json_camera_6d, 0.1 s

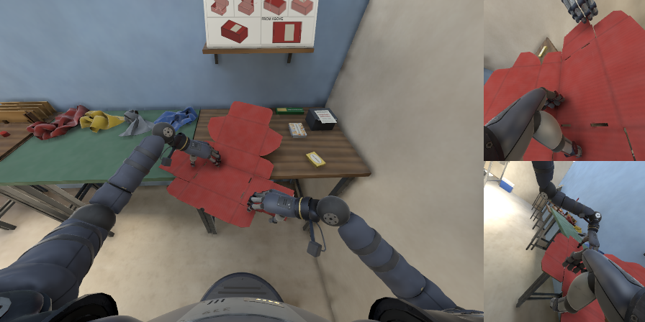R 64 179 543, -34 51 79, -86 -52 -4, 67, tips 15 6 125, 21 88 125, 4 88 125, -12 89 121, -27 90 109. L -159 14 709, 1 52 86, -100 3 -1, 94, tips 15 8 124, 21 -101 125, 4 -101 125, -12 -101 122, -28 -99 105. Base. Head 1 49. Camera 1425, 0 -66 -75
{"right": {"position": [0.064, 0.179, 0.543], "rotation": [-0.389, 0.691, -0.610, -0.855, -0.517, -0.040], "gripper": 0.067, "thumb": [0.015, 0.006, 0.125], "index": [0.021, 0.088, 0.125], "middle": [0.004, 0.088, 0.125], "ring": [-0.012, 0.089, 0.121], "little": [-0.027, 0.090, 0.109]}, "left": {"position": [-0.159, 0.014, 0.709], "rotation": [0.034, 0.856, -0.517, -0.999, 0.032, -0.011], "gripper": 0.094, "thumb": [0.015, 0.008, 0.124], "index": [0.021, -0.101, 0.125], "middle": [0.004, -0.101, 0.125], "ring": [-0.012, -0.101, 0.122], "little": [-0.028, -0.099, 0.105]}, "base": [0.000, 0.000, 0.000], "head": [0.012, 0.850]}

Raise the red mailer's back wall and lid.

{"right": {"position": [0.063, 0.187, 0.561], "rotation": [-0.390, 0.687, -0.613, -0.854, -0.518, -0.038], "gripper": 0.068, "thumb": [0.015, 0.005, 0.125], "index": [0.021, 0.088, 0.125], "middle": [0.004, 0.088, 0.125], "ring": [-0.013, 0.089, 0.122], "little": [-0.027, 0.090, 0.109]}, "left": {"position": [-0.161, 0.027, 0.723], "rotation": [0.039, 0.848, -0.528, -0.999, 0.030, -0.024], "gripper": 0.078, "thumb": [0.019, -0.003, 0.127], "index": [0.021, -0.093, 0.127], "middle": [0.004, -0.101, 0.126], "ring": [-0.012, -0.101, 0.122], "little": [-0.028, -0.100, 0.104]}, "base": [0.000, 0.000, 0.000], "head": [0.009, 0.850]}
